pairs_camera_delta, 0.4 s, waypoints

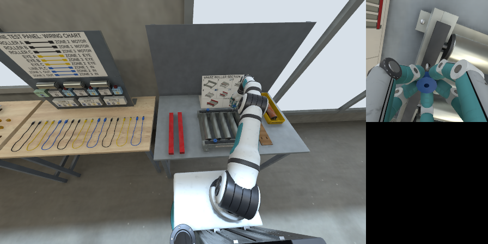R 442 -138 1048, -1 60 80, -53 67 -51, 21, tips 0 -19 145, 17 -6 145, 11 15 145, -11 15 146, -18 -6 145. Base. Camera 886, 0 -60 -80

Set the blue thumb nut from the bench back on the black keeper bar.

position x=+2 y=+6 z=+6 rotation rx=+0.0 ry=+0.2 rz=+0.0 grip=-15 thumb thumb_x=+0 thumb_y=+11 thumb_z=-6 index index_x=-14 index_y=+3 index_z=-7 middle middle_x=-10 middle_y=-11 middle_z=-8 ring ring_x=+9 ring_y=-14 ring_z=-9 little little_x=+14 little_y=+6 little_z=-8 | base forward=+0 left=+0 turn_left=+0.0
